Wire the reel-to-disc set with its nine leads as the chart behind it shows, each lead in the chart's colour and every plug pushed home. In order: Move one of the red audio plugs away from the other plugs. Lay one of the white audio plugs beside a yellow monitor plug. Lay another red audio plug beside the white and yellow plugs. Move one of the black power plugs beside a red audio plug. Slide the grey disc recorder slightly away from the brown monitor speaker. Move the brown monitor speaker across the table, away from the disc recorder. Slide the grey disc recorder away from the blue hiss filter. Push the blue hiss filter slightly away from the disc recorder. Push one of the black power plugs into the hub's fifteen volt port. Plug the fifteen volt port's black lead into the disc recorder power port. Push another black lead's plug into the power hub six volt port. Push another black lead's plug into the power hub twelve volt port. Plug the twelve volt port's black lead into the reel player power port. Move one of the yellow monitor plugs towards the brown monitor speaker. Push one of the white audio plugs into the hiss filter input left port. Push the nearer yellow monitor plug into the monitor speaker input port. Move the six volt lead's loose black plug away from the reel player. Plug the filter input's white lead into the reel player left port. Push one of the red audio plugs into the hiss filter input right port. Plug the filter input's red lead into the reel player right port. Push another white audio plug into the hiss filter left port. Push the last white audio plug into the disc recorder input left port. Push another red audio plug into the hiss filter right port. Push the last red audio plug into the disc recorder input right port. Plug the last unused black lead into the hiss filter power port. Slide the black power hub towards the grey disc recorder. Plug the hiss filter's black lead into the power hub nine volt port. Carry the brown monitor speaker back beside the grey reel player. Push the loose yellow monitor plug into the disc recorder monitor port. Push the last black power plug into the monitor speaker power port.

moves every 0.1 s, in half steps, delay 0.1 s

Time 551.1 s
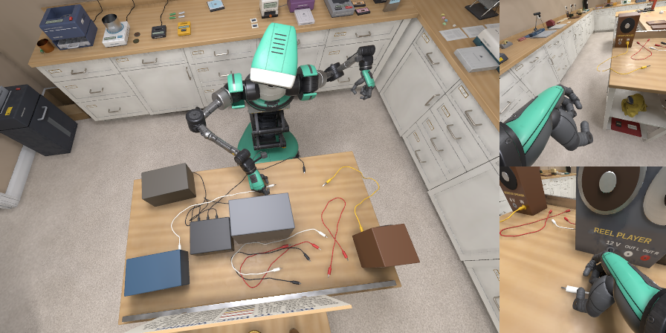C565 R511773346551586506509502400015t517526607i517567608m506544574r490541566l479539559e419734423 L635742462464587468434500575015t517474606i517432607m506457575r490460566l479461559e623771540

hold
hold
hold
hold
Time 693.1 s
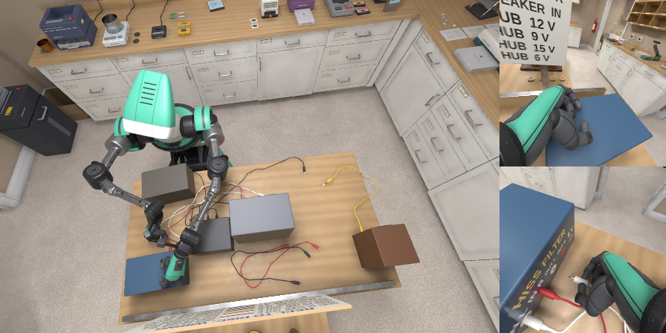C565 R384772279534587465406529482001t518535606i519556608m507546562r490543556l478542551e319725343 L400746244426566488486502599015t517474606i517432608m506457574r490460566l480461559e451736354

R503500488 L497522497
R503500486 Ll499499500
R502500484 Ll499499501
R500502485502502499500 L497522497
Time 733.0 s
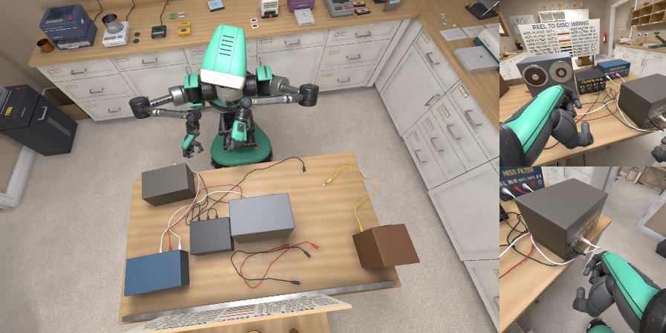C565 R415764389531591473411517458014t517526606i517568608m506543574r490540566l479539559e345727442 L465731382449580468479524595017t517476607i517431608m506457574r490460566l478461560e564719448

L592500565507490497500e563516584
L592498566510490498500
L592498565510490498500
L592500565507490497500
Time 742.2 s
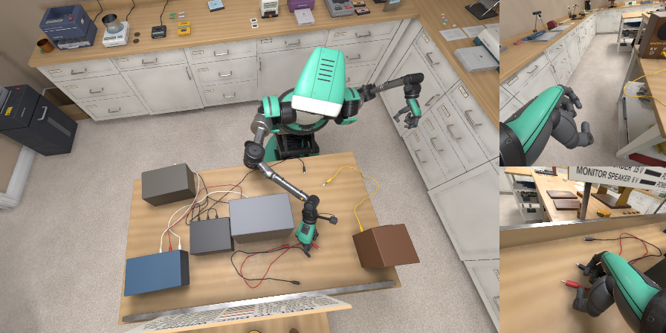C565 R559774276536590476442501419014t517526606i517568608m506543574r490540566l479539559e494730368 L683748418463587467435501576017t517476607i517431608m506457574r490460566l478461560e666775498

R512526488
R510528489
R508524492
R505518496
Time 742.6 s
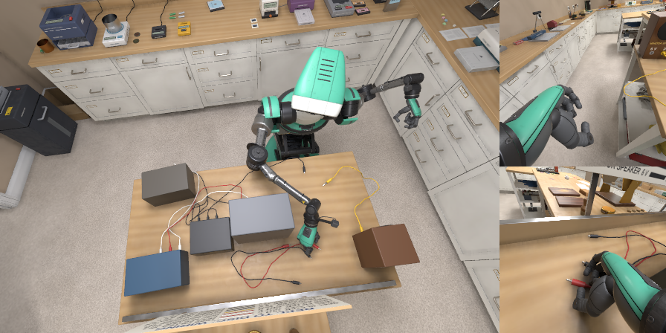C565 R561779274536590476442501418014t517526606i517568608m506543574r490540566l479539559e497733366 L683748418463587467435501576017t517476607i517431608m506457574r490460566l478461560e666775498

R502510499
R500504500
hold
hold
Rt501505500i501495500
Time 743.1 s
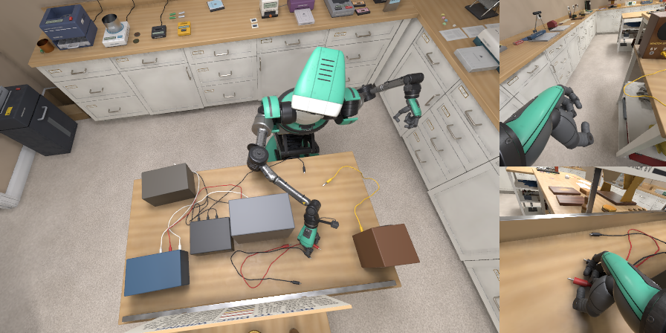C565 R562781274536590476442501418014t517526606i517568607m506543574r490540566l479539559e498734366 L683748418463587467435501576017t517476607i517431608m506457574r490460566l478461560e666775498

R500500500
hold
Ri500496500
Ri500496500
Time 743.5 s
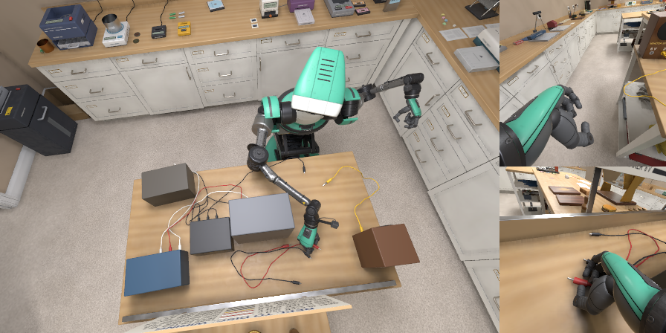C565 R562781274536590476442501418007t518531606i518563607m506543574r490540566l479539559e498734366 L683748418463587467435501576017t517476607i517431608m506457574r490460566l478461560e666775498

Rt499501500i500496500
Rt499503500i500496500
R500498500t500504500i501496500
R500494500i500496500
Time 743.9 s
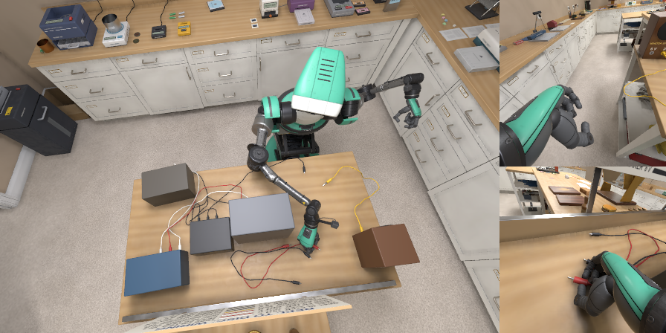C565 R562781274536590476442501418004t517532606i518559607m506543574r490540566l479539559e498734366 L683748418463587467435501576017t517476607i517431608m506457574r490460566l478461560e666775498

R501488502t501503498i501496498
R503478503499498498500t501513493i502488492m500500497r500500498l500500498
R507470506498496496500t503521486i505481485r500500497
R518466512498492495500t503521487i505481486m500500497l501500497e493482505
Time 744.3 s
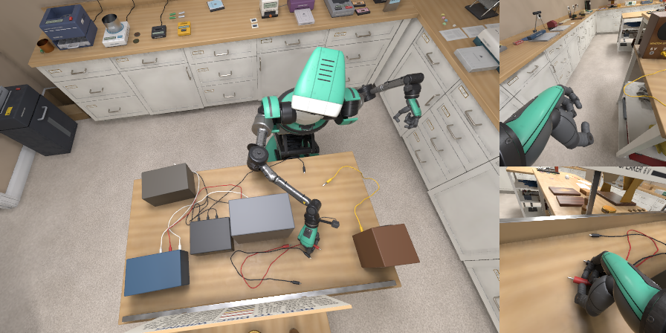C565 R562779274537590476443502418001t518535606i518557607m506543573r490540565l479539559e498733366 L683748418463587467435501576017t517476607i517431608m506457574r490460566l478461560e666775498

R531464521494486492500t502518490i504483490m500500497r500500497
R543464527493480488500t501513494i503486493m500500497r500500497l501501498
R547464532492478486500t500510495i502489494m500500497l500500498
R548464534492476486500m500500497r500500497l500500498
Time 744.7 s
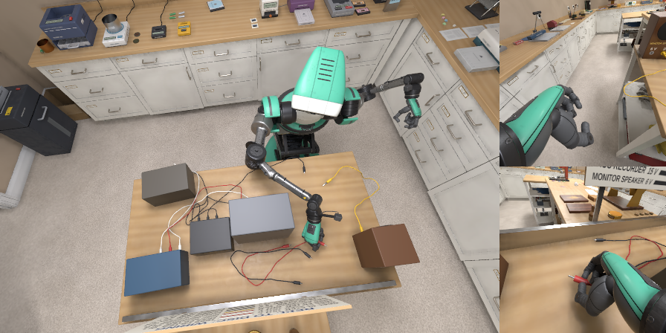C565 R568771278544587477451502413000t518536606i518557607m506544569r490540562l479540556e495731367 L683748418463587467435501576017t517476607i517431608m506457574r490460566l478461560e666775498

R546460535494478485500m500500497l500500498
R540458537495478485500
R536454537495480485500m500500497r500501497l500501498e478490510
R532454538495480485500
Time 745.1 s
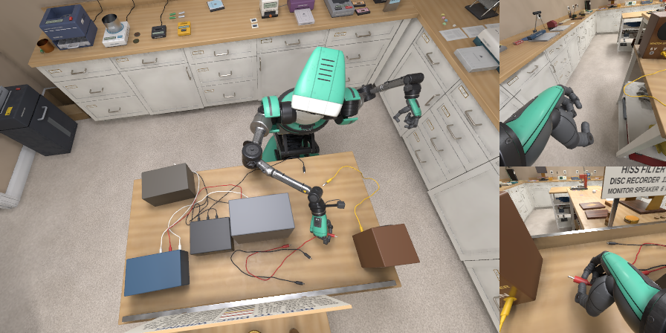C565 R578763285556580481465502406000t518535606i518557608m506544565r490540559l479540553e491730368 L683748418463587467435501576017t517476607i517431608m506457574r490460566l478461560e666775498

R530450539495480485500
R529450542495480485500m500501499r499501499l500501499
R528450540496482486500
R530452539498482486500
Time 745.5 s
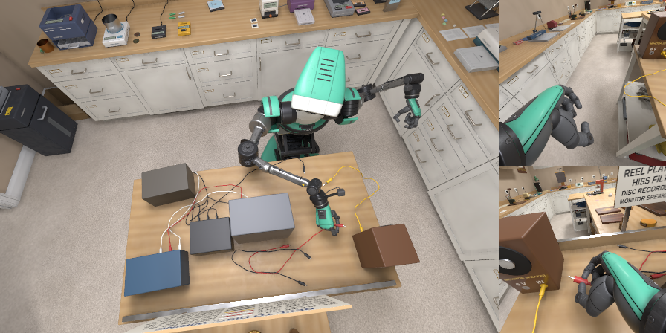C565 R585753294567573487479501402000t518535606i518557608m506544563r490541557l478541552e487729370 L683748418463587467435501576017t517476607i517431608m506457574r490460566l478461560e666775498

R530452539498480486500m500501500r500502499e490492507
R528452540500480485500
R528450540500482485500
R528454540500482485500
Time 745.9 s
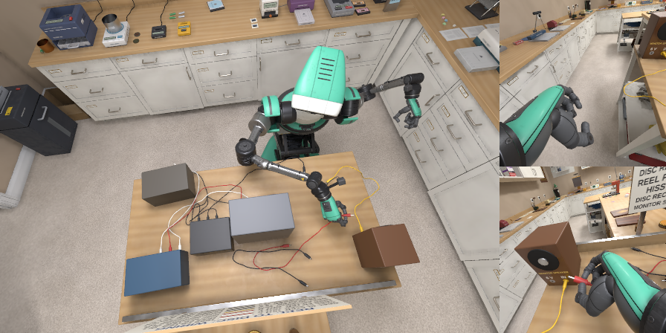C565 R593741303576565497494502400001t518535606i519557608m506545563r490543556l478542551e484728371 L683748418463587467435501576017t517476607i517431608m506457574r490460566l478461560e666775498

R528450540500482485500
R524448540500482485500
R521448543500482485500
R519448544502484484500
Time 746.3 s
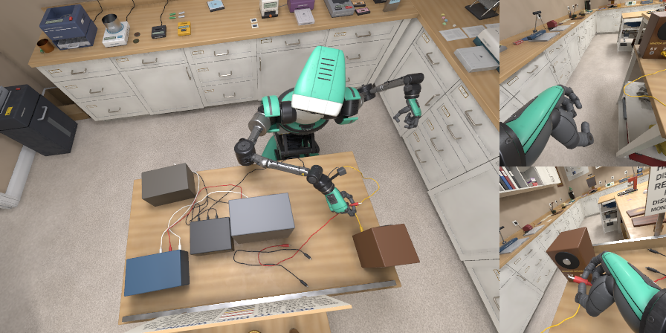C565 R598732311582557505505502400001t518535606i519557608m506545563r490543556l478542551e484728371 L683748418463587467435501576017t517476607i517431608m506457574r490460566l478461560e666775498

R518448542503484486500e500496500
R519448539503484486500e499492503
R519448539503484486500
R518444542502484484500
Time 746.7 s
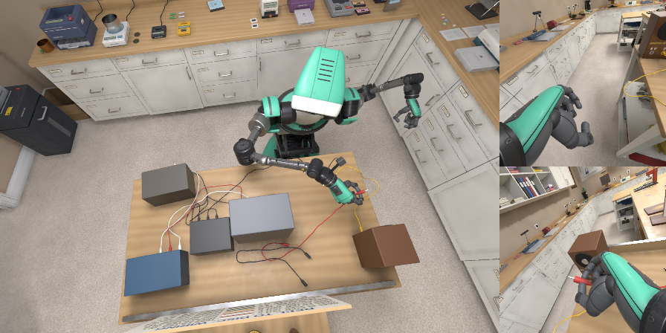C565 R602722320586548516517502401001t518535606i519557608m506545563r490543556l478542551e484727371 L683748418463587467435501576017t517476607i517431608m506457574r490460566l478461560e666776498

R518454540504484485500t501512494i502488493
R514462531504488489500t501510495i502489494
R509474520501492493500i500489493
R504486509500496496500t502511493
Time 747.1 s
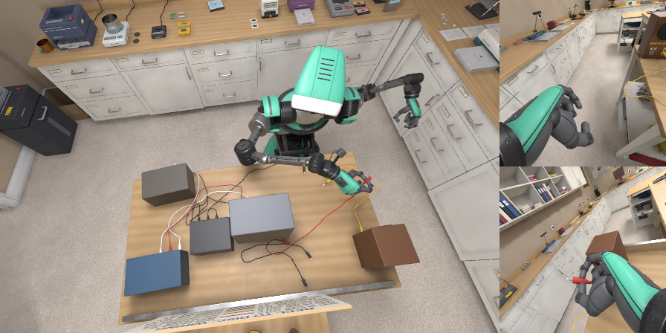C565 R606711328588539526527502404001t517535607i523556608m506545563r490543556l478542551e485727371 L683748418463587467435501576017t517476607i517431608m506457574r490460566l478461560e666775498

hold
hold
hold
hold
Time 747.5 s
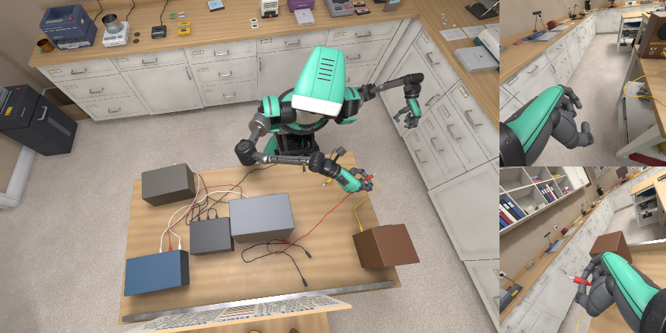C565 R606709330589538527529502404001t517535606i519557607m506545563r490543556l478542551e486728371 L683748418463587467435501576017t517476607i517431608m506457574r490460566l478461560e666775498

hold
hold
R501490506501498497500
R502480514
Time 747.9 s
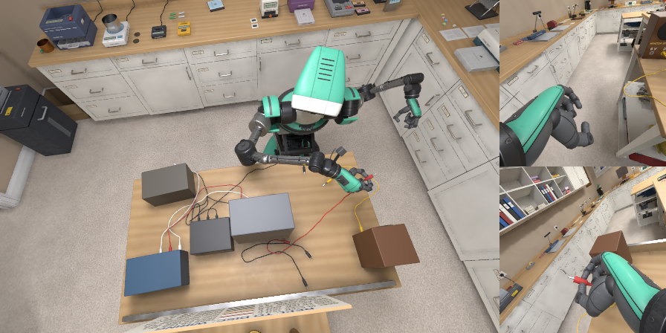C565 R606709330589537527529502404001t517535606i519557607m506545563r490543556l478542551e486728371 L683748418463587467435501576017t517476607i517431608m506457574r490460566l478461560e666775498

R504466524501496493500
R506454534502494490500
R506448539505494487500
R506446539505494487500e502484504
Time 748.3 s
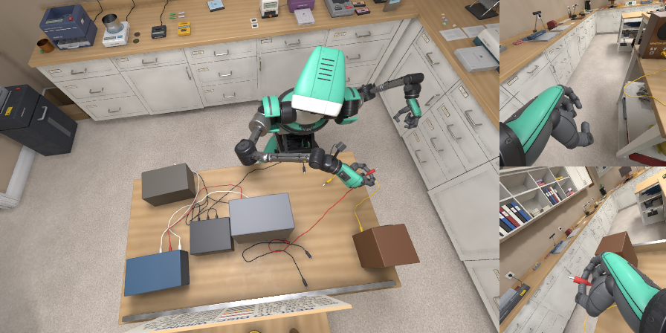C565 R607703334589533530532502405001t517535606i519557607m506545563r490543556l478542551e486727371 L683748418463587467435501576017t517476607i517431608m506457574r490460566l478461560e666775498

R506446539505492487500e500486504
R506446539503492488500
R507444541505492487500
R507446541505494487500
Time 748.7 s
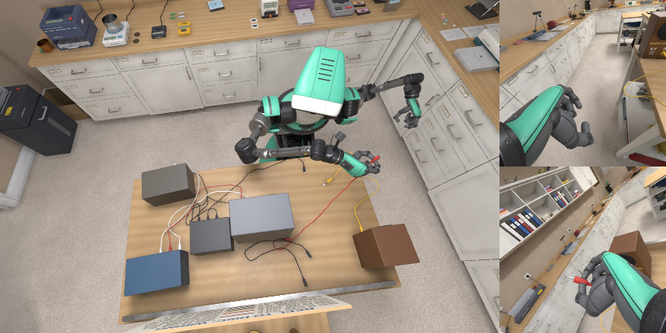C565 R609691342590523536536502407001t517535606i519557607m506545563r490543556l478542551e487724371 L683748418463587467435501576017t517476607i517431608m506457574r490460566l478461560e666775498

R504446540505494487500
R503448542505494487500
R503454547504492489500
R501462552503492492500
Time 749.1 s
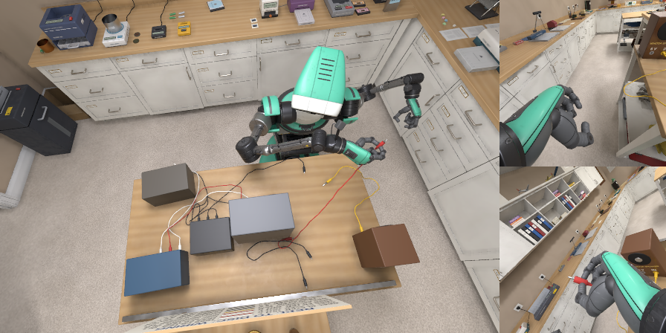C565 R610678352590512541541502409001t517535606i519557607m506545563r490543556l478542551e488721372 L683748418463587467435501576017t517476607i517431608m506457574r490460566l478461560e666775498

R496470556502494495500e488482512
R492476562502494495500
R491478565502494495500
R493478564502494495500
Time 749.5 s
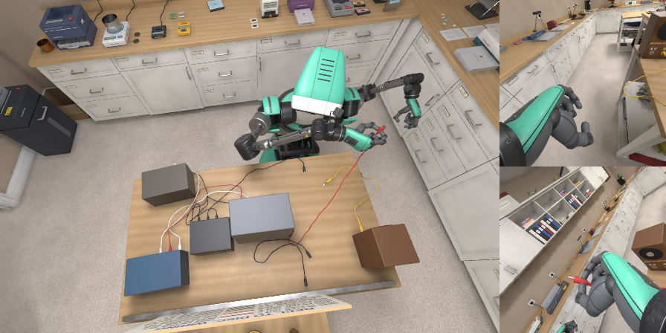C565 R609673363589508545545502411001t517535606i519557607m506545563r490543556l478542551e486718374 L683748418463587467435501576017t517476607i517431608m506457574r490460566l478461560e666776498

R493478564502494495500
R493480564503494497500
R493480564503494497500e489478516
R493480564503494497500
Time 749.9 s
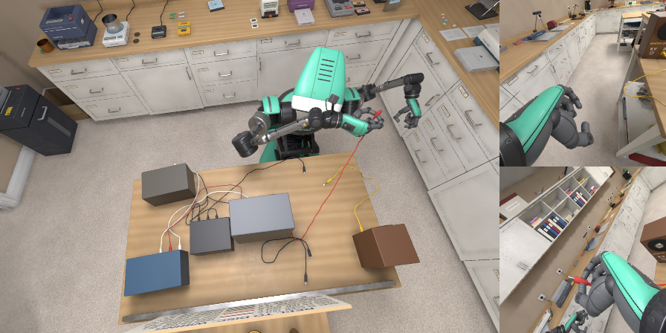C565 R608669376587504548548502412001t517535606i519557607m506545563r490543556l478542551e484715376 L683748418463587467435501576017t517476607i517431608m506457574r490460566l478461560e666775498

R493480564500494496500
R493482560500494496500
R494484546501494497500
R496490530
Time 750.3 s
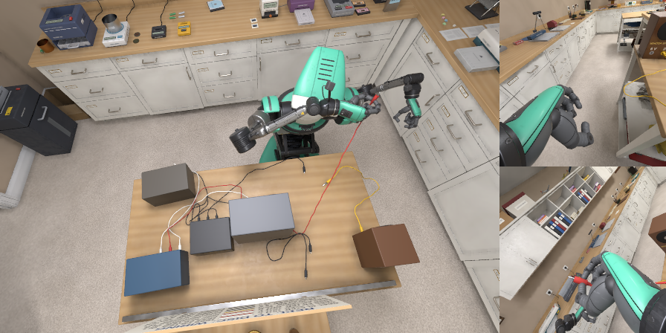C565 R606664391585501552552501415001t517535606i519557607m506545563r490543556l478542551e482711379 L683748418463587467435501576017t517476607i517431608m506457574r490460566l478461560e666775498

R498496516502498499500
hold
hold
Rt502511495
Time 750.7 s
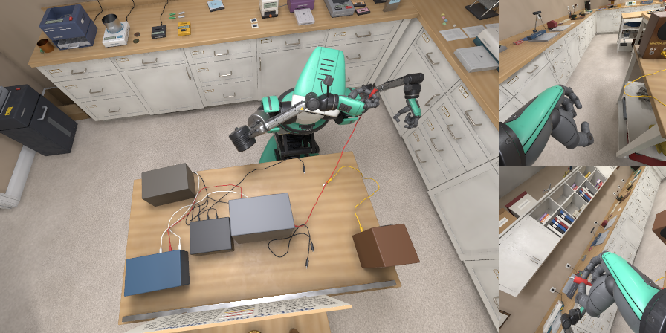C565 R605663393585500553553502415001t517535606i519557607m506545563r490543556l478542551e482710379 L683748418463587467435501576017t517476607i517431608m506457574r490460566l478461560e666775498

hold
hold
hold
hold
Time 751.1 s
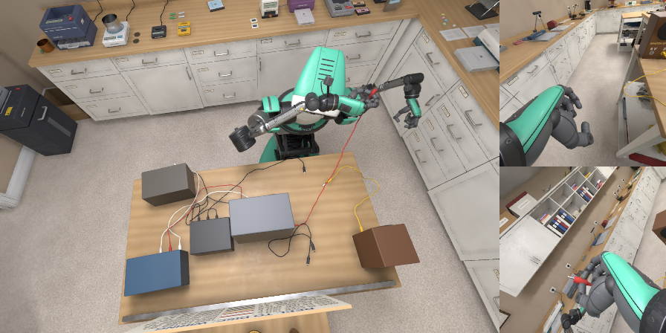C565 R605663393585500553553502415001t518535606i519557607m506545563r490543556l478542551e482711379 L683748418463587467435501576017t517476607i517431608m506457574r490460566l478461560e666775498

hold
hold
R498488496
R495474493
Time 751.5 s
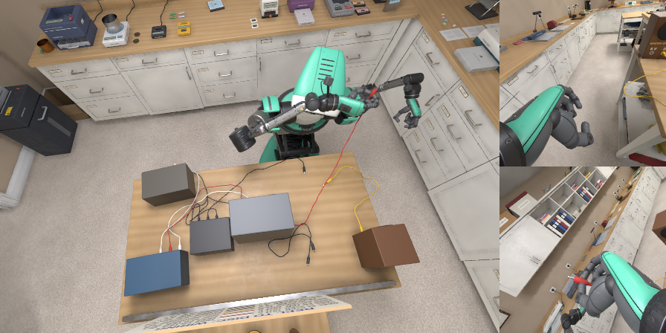C565 R605663393585500553553502415001t518535606i519557607m506545563r490543556l478542551e482711379 L683748418463587467435501576017t517476607i517431608m506457574r490460566l478461560e666775498

R493458490501500497500
R492446486502502495500
R490436482504500494500e517482504
R488434481
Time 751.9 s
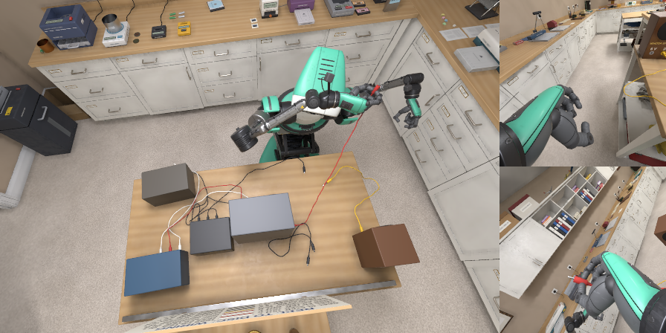C565 R604654391585498553553502415001t518535606i519557607m506545563r490543556l478542551e485708379 L683748418463587467435501576017t517476607i517431608m506457574r490460566l478461560e666775498

R488434481503500497500
R490434482502502495500
R490436482504502494500
R491438484502500495500
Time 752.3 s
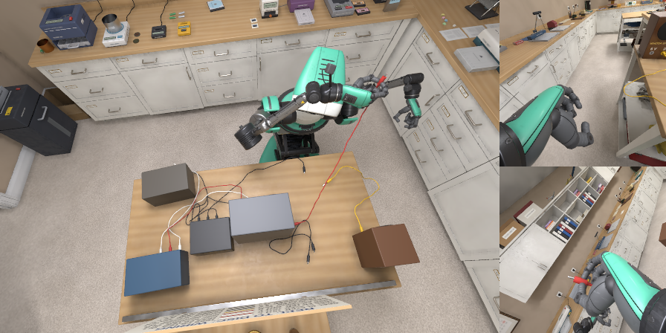C565 R602640386585494553553502415001t518535606i519557607m506545563r490543556l478542551e491704380 L683748418463587467435501576017t517476607i517431608m506457574r490460566l478461560e666775498

R492452486503500497500
R494468492
R497482497501500497500
hold
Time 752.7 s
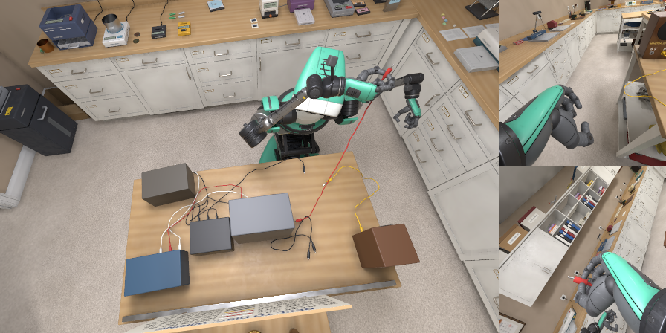C565 R601631384585492553553502415001t518535606i519557607m506545563r490543556l478542551e494702380 L683748418463587467435501576017t517476607i517431608m506457574r490460566l478461560e666775498

hold
hold
hold
hold
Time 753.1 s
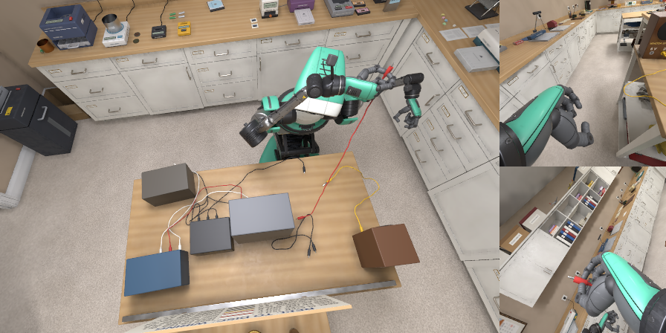C565 R600630384585491553553502415001t518535606i519557607m506545563r490543556l478542551e494702380 L683748418463587467435501576017t517476607i517431608m506457574r490460566l478461560e666775498

hold
hold
hold
hold
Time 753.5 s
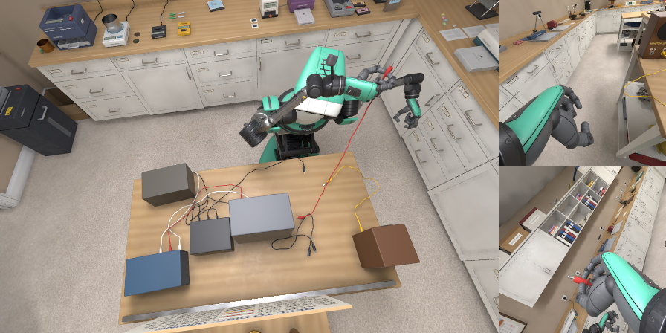C565 R600630384585491553553502415001t518535606i519557607m506545563r490543556l478542551e494702380 L683748418463587467435501576017t517476607i517431608m506457574r490460566l478461560e666775498

hold
R497492497
R490482493502500499500
R484470489503500497500
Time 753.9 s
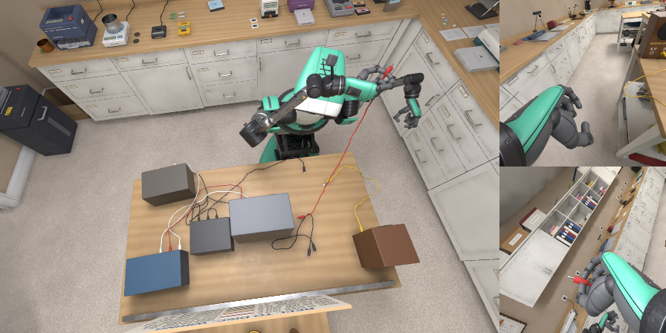C565 R600630384585491553553502415001t518535606i519557607m506545563r490543556l478542551e494702380 L683748418463587467435501576017t517476607i517431608m506457574r490460566l478461560e666775498

R479460487502500495500
R476452484502500495500e509482511
R472450482504500494500
R472448482504500494500
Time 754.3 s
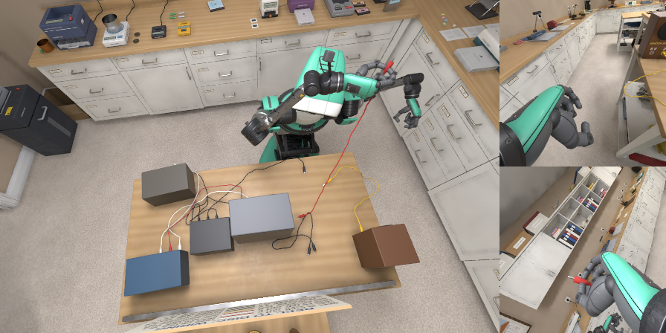C565 R596622381584488552553502415001t518535606i519557607m506545563r490543556l478542551e496699382 L683748418463587467435501576017t517476607i517431608m506457574r490460566l478461560e666775498

R472450482504500494500
R473452483
R473456483503500497500
R469458485503500497500
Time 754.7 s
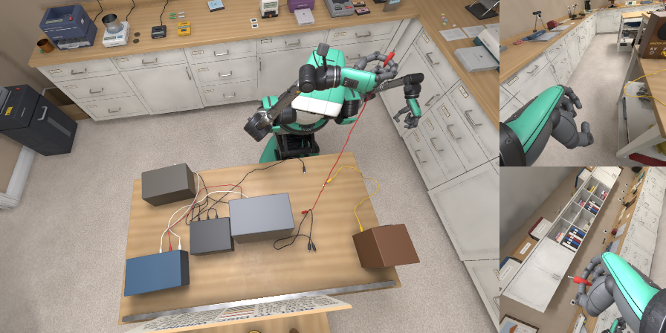C565 R590611376584484552553502415001t518535606i519557607m506545563r490543556l478542551e500695384 L683748418463587467435501576017t517476607i517431608m506457574r490460566l478461560e666775498

R469460485503502497500
R469462485502502495500
R472466486
R478474490
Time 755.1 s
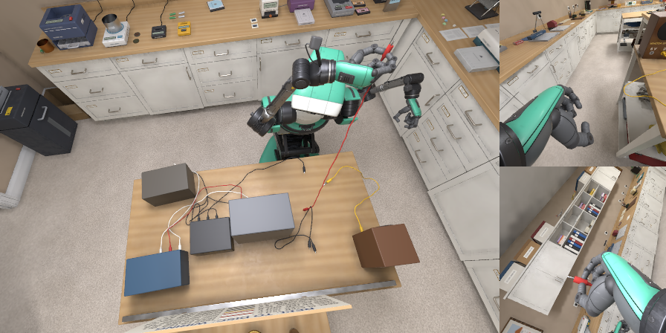C565 R584603373584481551553502415001t518535606i519557607m506545563r490543556l478542551e503691388 L683748418463587467435501576017t517476607i517431608m506457574r490460566l478461560e666775498

R486482493502500499500
R493490499
R497496499
hold
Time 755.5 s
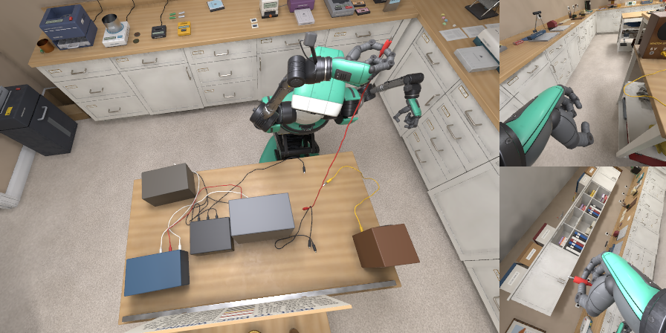C565 R581599371583480551553502415001t518535606i519557607m506545563r490543556l478542551e506688391 L683748418463587467435501576017t517476607i517431608m506457574r490460566l478461560e666775498

hold
hold
hold
hold
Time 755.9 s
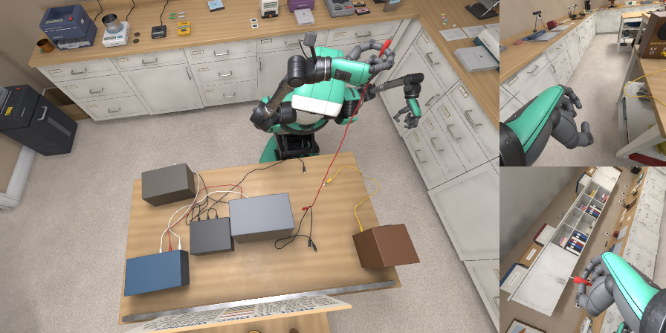C565 R581599371583479551553502415001t518535606i519557607m506545563r490543556l478542551e506688391 L683748418463587467435501576017t517476607i517431608m506457574r490460566l478461560e666775498

hold
hold
hold
hold
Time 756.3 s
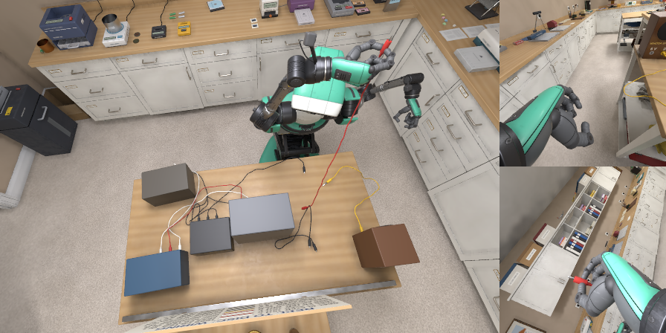C565 R581599371583479551553502415001t518535606i519557607m506545563r490543556l478542551e506688391 L683748418463587467435501576017t517476607i517431608m506457574r490460566l478461560e666775498

hold
hold
hold
R497500493499504498500
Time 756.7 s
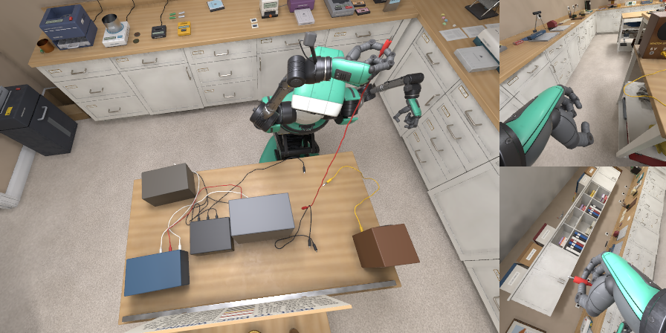C565 R581599371583479551553502415001t518535606i519557607m506545563r490543556l478542551e506688391 L683748418463587467435501576017t517476607i517431608m506457574r490460566l478461560e666775498

R492500482501508497500
R485500465503512497500
R479502452502518495500
R476502445502520495500
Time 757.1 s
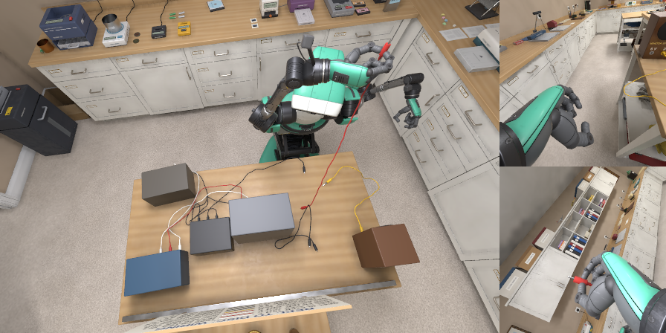C565 R579599367586478547548502413001t518535606i519557607m506545563r490543556l478542551e504689390 L683748418463587467435501576017t517476607i517431608m506457574r490460566l478461560e666775498

R475502443504522494500
R476502445503522492500e477506497
R477504447501522493500
R476502445501522493500
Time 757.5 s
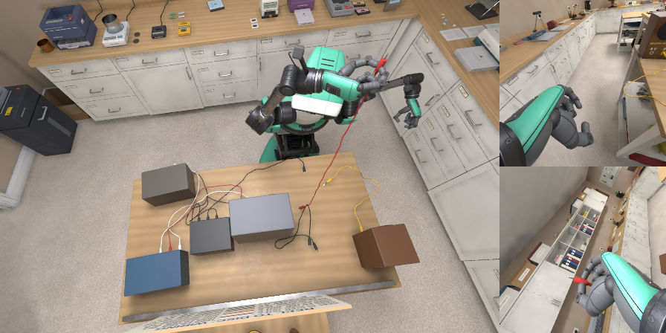C565 R575599355590473533535502406001t518535606i519557607m506545563r490543556l478542551e500691389 L683748418463587467435501576017t517476607i517431608m506457574r490460566l478461560e666775498

R478502444501522493500
R478502444504522494500
R478502444502522495500
R476502445501522493500
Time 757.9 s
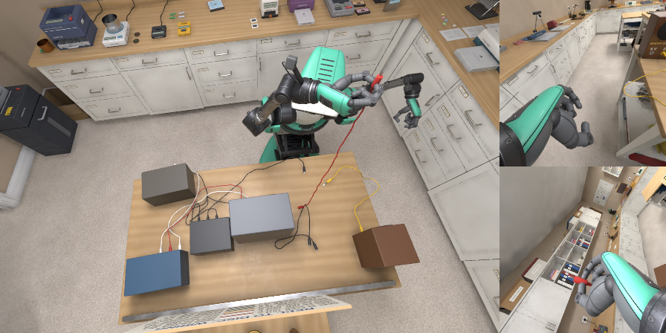C565 R570600342593468518520502402001t518535606i519557607m506545563r490543556l478542551e498692388 L683748418463587467435501576017t517476607i517431608m506457574r490460566l478461560e666775498

R476504445501522493500
R476502445501522493500
R478502444500522491500
R478502444500522491500
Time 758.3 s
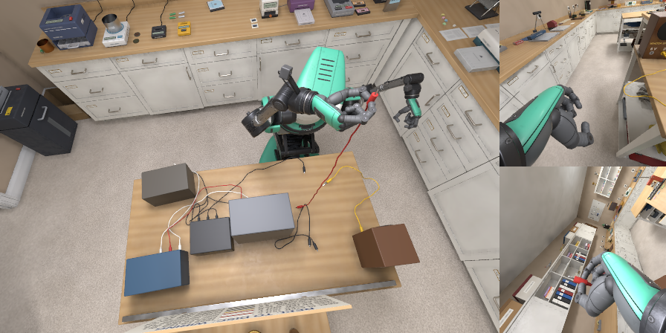C565 R565600330593464503504502400001t518535606i519557607m506545563r490543556l478542551e497693387 L683748418463587467435501576017t517476607i517431608m506457574r490460566l478461560e666775498

R478504444499522494500
R479502446499520494500
R479502448499520494500
R482502460499516494500e503494503
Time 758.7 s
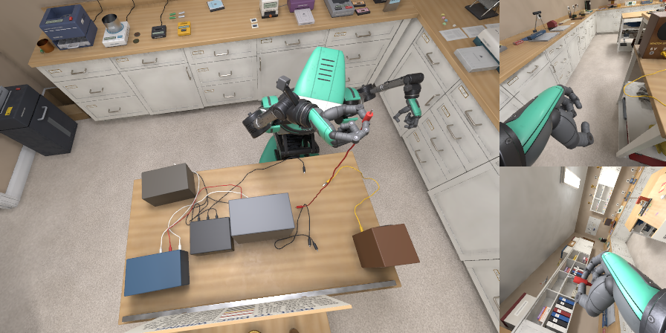C565 R560601318591459490489501401001t518535606i519557607m506545563r490543556l478542551e498694386 L683748418463587467435501576017t517476607i517431608m506457574r490460566l478461560e666775498

R489500474500512496500e502494504
R493498488
hold
R500500500
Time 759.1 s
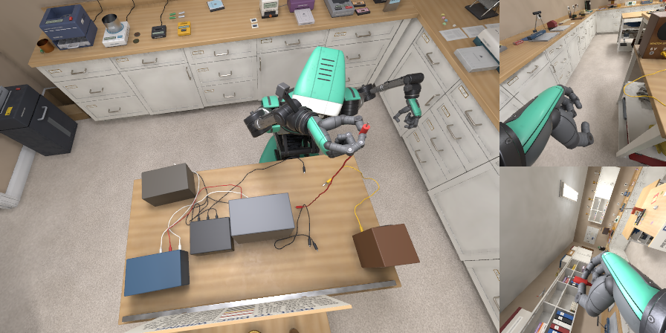C565 R557601311588456482481502402001t518535606i519557607m506545563r490543556l478542551e499693387 L683748418463587467435501576017t517476607i517431608m506457574r490460566l478461560e666775498

hold
hold
hold
hold
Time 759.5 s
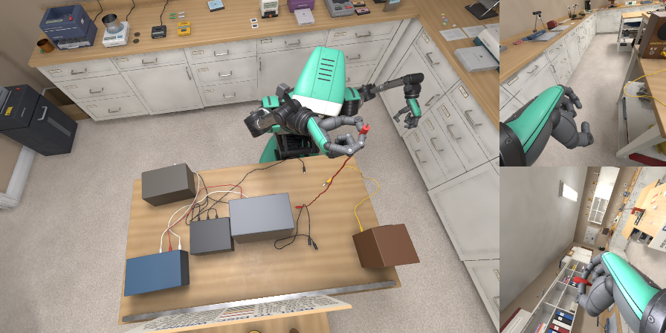C565 R557601311588456482481502402001t518535606i519557607m506545563r490543556l478542551e499693387 L683748418463587467435501576017t517476607i517431608m506457574r490460566l478461560e666775498

hold
hold
hold
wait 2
R498488505499504498500
